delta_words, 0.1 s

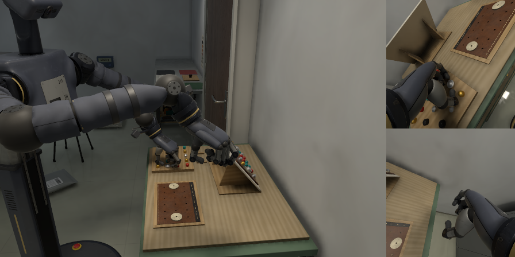R 53 372 640, 0 100 0, 98 0 -20, 28, tips 16 17 107, 16 77 108, 6 43 74, -10 40 66, -21 39 59. L -99 602 1027, 0 100 0, -93 0 36, 18, tips 17 -24 107, 17 -70 108, 6 -44 74, -10 -41 66, -21 -39 59. Base. Camera 625, 0 39 92, 100 -1 0

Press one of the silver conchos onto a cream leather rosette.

R right 0 open 1t500500499i500500500m500500500r500500500l500500499 L down 2 tipaway 0 close 1t500501500i499500500m500500500r500501500l500500500 B500500500
